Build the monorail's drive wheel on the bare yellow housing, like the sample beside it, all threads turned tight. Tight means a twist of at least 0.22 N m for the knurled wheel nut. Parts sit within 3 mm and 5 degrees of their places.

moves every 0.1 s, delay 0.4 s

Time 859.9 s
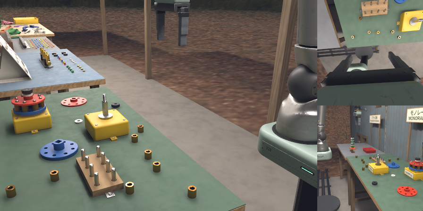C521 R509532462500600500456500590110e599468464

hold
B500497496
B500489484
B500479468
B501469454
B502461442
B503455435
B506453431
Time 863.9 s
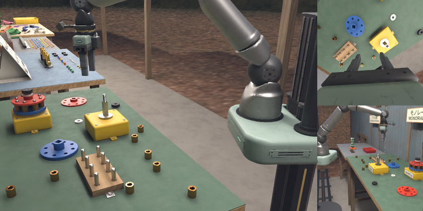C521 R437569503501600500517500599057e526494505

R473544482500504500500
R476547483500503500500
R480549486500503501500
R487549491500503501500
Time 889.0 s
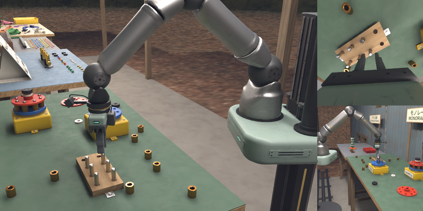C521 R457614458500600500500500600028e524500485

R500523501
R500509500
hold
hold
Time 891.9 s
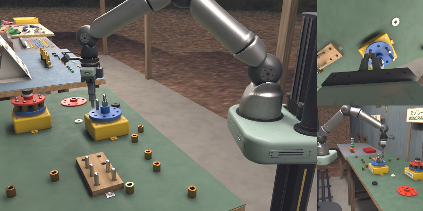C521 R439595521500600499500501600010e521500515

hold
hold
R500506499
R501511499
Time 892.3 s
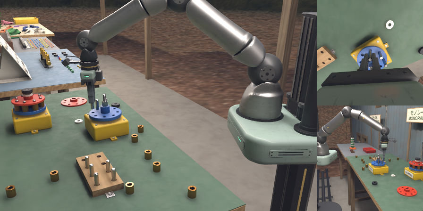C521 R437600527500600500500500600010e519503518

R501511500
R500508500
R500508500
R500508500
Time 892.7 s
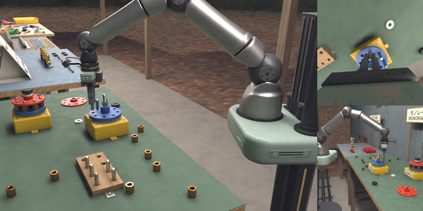C521 R437602527500600500500500600010e518504518

R500505500
hold
hold
hold
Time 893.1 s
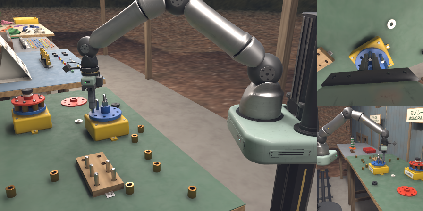C521 R437606527500600500500500600010e517505518

hold
hold
hold
R500500500
hold
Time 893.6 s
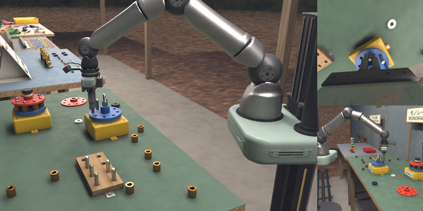C521 R437606527500600500500500600010e517506518

hold
hold
R500500500500500500511
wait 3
R500499500500500500507
R500488499
R500476495
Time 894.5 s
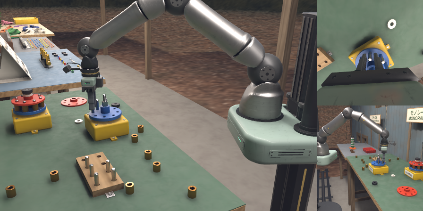C521 R437606527500600500500500600021e517505518

R503476479
R505485460
R506494450
R506498449
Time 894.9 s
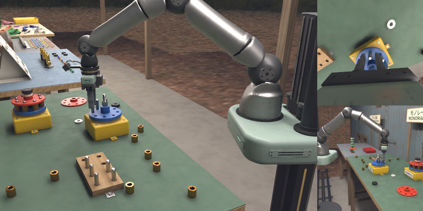C521 R437602527500600500500500600028e518505518

R506501449
R506503449
R507505449
R507506449
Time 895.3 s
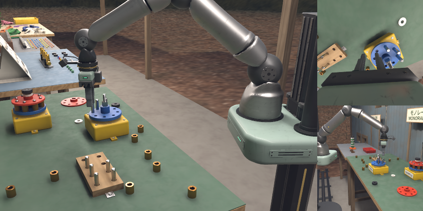C521 R439597509500600500500500600028e521500511

R506507450
R506509450
R506512450
R506515451
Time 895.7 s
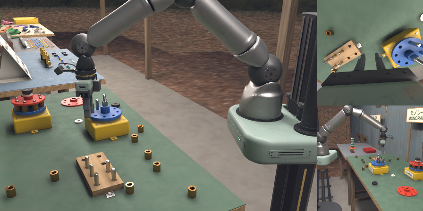C521 R442598484500600500500500600028e522499498

R505521457
R504526466500499500500
R502524480
R501517493
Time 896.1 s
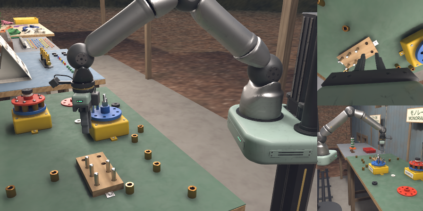C521 R445602465500600500500500600028e521501490

R500508500
hold
hold
hold
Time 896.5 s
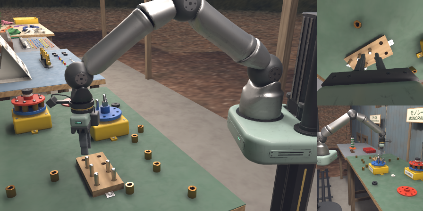C521 R446612453500600500499500600028e519507481

R500515500
R500529501
R500524501
R500509500
R500501500
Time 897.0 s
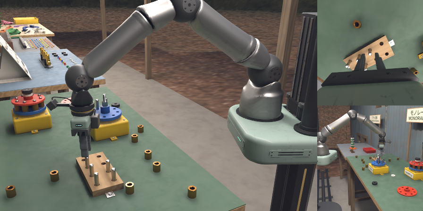C521 R446614453500600500499500600028e518508481

hold
R500500500500500500471
hold
hold
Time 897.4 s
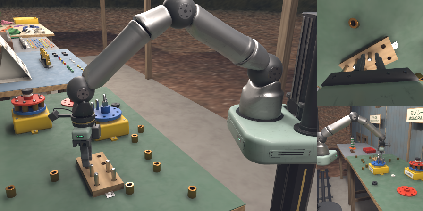C521 R446622453500600500499500600028e515512480

hold
R500497500
R500483502
R501468506
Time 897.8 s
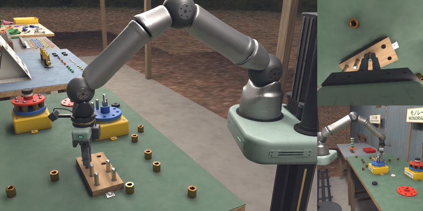C521 R446622453500600500499500600010e515512480

R502460518
R504461530
R505466541
R506471546
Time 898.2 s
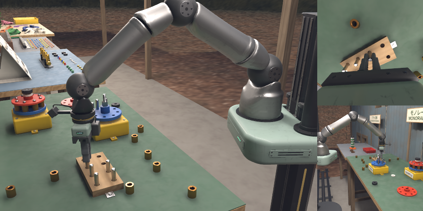C521 R446615454500600500499500600010e518508482

R506476548
R506479549
R506483551
R507485552
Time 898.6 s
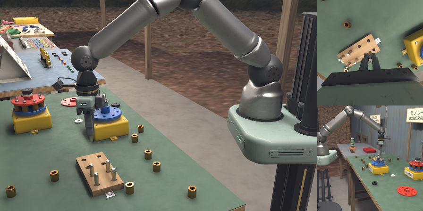C521 R448600470500600500499500600010e525497491

R507487553
R507489553
R507492553
R507495553
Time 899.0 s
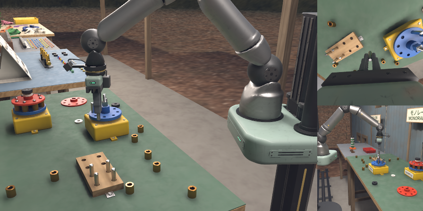C521 R451592493500600500499500600010e530490502

R506500554
R506506552
R505517544
R504526534
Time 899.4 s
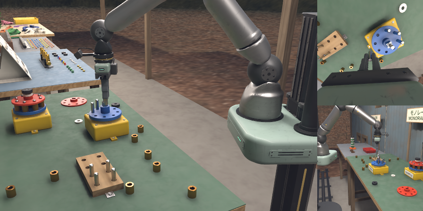C521 R454588516500600500499500600010e534487511

R502525519
R501516506
R501507500
R500502500
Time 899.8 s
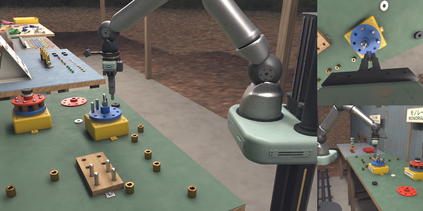C521 R457595536500600500499500600010e532490520

hold
hold
R500505500
R499511500
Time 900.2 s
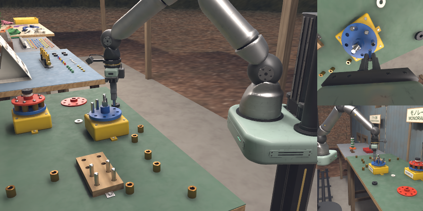C521 R457600537500600500499500600010e531491521

R499512500
R500509500
R500508500
R500508500
hold
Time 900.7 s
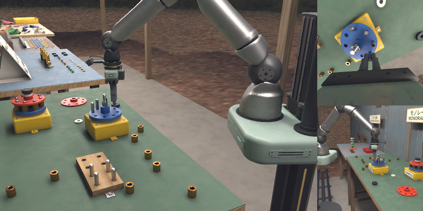C521 R457603537500600500499500600010e529493521

hold
hold
hold
hold
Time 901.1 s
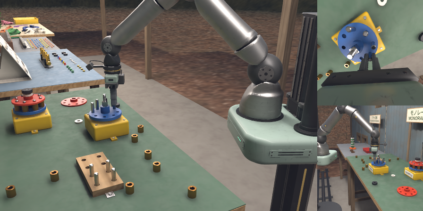C521 R457606537500600500499500600010e528494521

hold
R500500500
hold
hold
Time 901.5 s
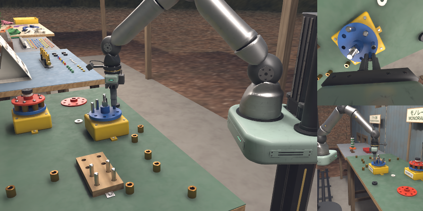C521 R457606537500600500499500600010e528494521

hold
R500500500500500500512
hold
hold
hold
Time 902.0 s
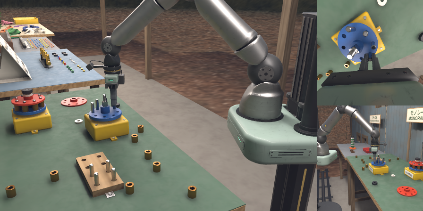C521 R457606537500600500499500600010e528494521

R500499500500500500506
R500487499
R501473495
R502472477
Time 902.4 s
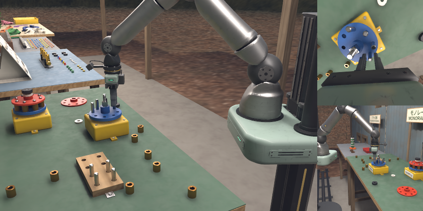C521 R457606537500600500499500600022e528494521

R503481458
R503490447
R503494446
R503498446
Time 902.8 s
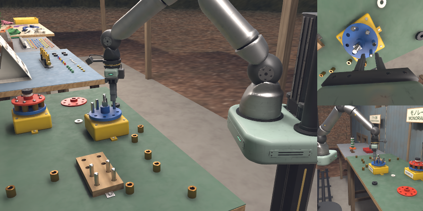C521 R457598535500600500499500600028e531491520

R504501445
R504503445500499500500
R503504446
R503506446
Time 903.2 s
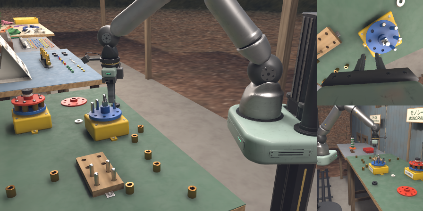C521 R458594510500600500499500600028e535487508

R504507447
R504508447
R503510447
R503514447500499500500
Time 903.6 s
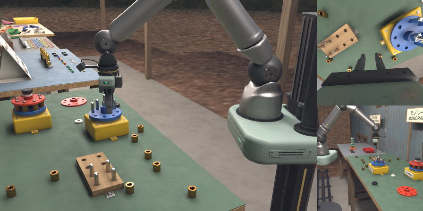C521 R460596486500600500498500600028e534487498

R503518449
R503524456
R502530465
R501526480
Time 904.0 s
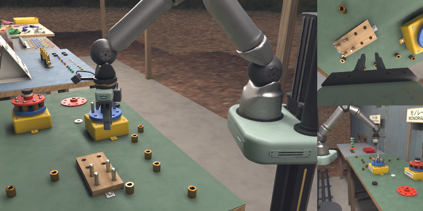C521 R461600462500600501497499600028e532491488

R501518493
R500508500
R500503501
hold
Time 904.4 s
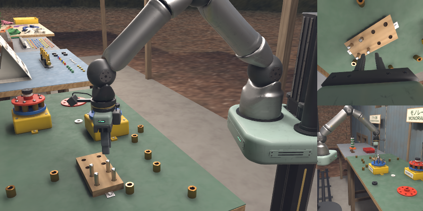C521 R462611447500600501497499600028e528497480

hold
hold
hold
R500515500
R501528500
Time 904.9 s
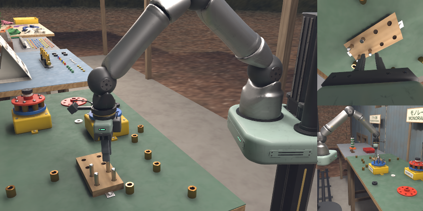C521 R462614447500600501497499600028e526499478

R501523500
R500509500499499500500
hold
R500501500500500500500
hold
